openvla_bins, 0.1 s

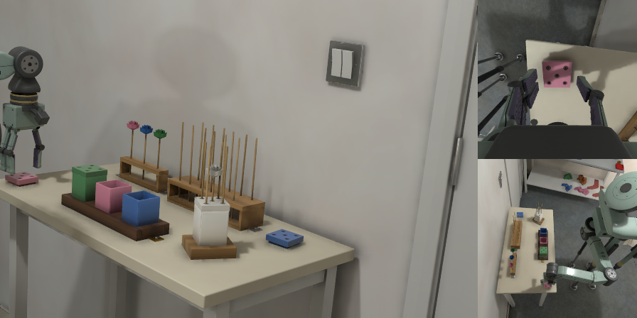R -521 11 1794, -9 97 24, 63 -13 76, 70. Base. Camera 520, 8 -97 -23

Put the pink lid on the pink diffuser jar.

127 134 130 128 128 128 107 128 128 128
